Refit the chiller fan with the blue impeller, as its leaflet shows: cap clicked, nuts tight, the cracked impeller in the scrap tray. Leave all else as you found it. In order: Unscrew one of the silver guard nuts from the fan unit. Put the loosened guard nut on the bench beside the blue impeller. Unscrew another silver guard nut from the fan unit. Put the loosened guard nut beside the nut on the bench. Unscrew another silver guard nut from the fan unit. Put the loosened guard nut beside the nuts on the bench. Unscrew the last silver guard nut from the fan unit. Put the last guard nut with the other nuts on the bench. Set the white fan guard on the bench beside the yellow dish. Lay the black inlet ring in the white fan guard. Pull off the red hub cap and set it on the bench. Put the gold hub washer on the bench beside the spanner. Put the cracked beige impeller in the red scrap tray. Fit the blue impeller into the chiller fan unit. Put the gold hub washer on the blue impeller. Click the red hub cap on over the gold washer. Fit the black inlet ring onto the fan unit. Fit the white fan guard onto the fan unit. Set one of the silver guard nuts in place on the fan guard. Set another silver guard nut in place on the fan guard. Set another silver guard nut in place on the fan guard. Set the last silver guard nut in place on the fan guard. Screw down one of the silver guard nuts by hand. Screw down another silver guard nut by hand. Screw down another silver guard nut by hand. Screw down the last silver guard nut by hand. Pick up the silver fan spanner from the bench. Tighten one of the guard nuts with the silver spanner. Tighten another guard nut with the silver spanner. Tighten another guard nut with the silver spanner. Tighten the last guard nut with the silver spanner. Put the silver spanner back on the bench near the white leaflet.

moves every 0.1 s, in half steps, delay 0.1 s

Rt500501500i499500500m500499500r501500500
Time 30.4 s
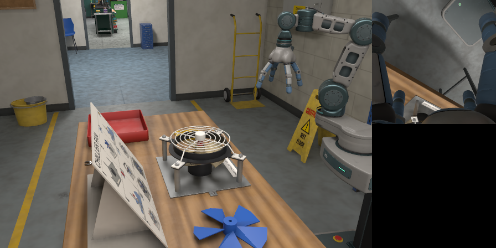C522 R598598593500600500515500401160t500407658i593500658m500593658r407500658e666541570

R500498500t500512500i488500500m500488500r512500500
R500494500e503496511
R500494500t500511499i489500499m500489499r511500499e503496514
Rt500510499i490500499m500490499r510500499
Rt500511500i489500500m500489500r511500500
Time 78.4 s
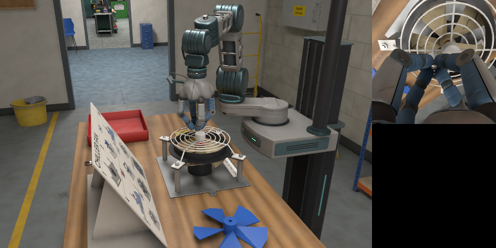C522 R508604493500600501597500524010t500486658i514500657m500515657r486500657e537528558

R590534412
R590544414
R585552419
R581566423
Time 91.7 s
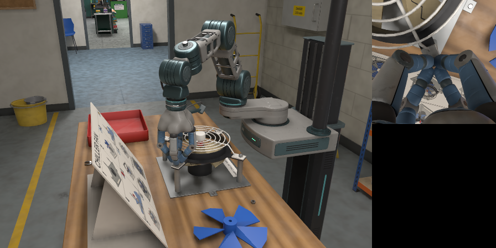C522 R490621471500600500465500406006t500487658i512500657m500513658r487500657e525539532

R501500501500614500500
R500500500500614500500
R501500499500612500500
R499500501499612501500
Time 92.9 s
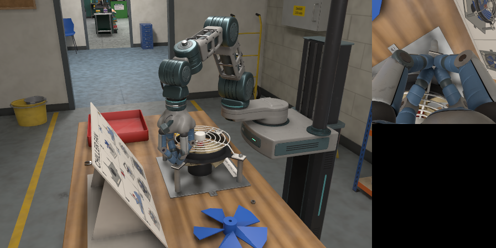C522 R490621471500600500472500596006t500487658i512500657m500513658r487500657e527536530

R500502500500606500500
R500510500500566500500
R501518501501516501500
R500514500501454501500
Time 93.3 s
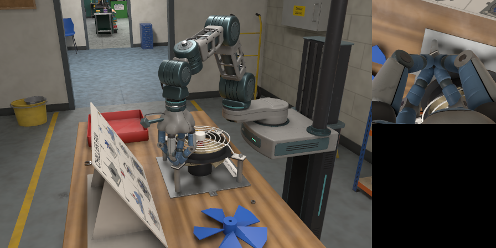C522 R490622471500600500531500595006t500487658i512500657m500513658r487500657e528535529

R500508500500404500500t500501500m500499499
R500508500500382500500r501500500
R500506500500376500500i499500500e490510507
R500506500501376499500
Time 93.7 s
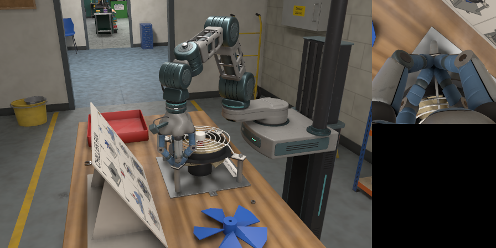C522 R490623471499600500466500594007t500487658i513500657m500513658r487500658e527536530

R500506500501376499500m500498499
R500506500500376500500t500502499r502500500
R500506500500376500500
R500506500501376499500m500497499
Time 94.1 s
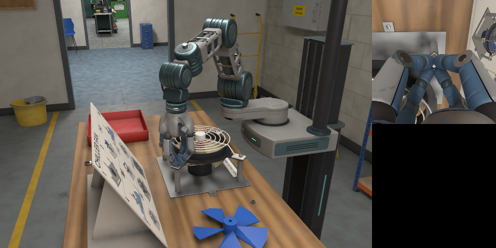C522 R490623471499600500405500532007t500487658i513500658m500513658r487500658e526537531

R500506500501376499500i498500499r502500499
R500506500500376500500
R500506500500376500500t500502499
R500506500500376500500m500496498e493512504
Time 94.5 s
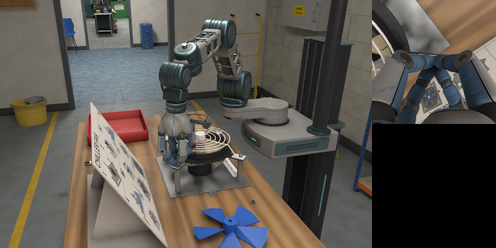C522 R490623471500600499416499446007t500487658i512500658m500513658r487500658e525538531

R500506500501376499500
R500506500500376500500r503500498
R501506499500376500500m500496499
R500506500501374501500t500503499i498500499
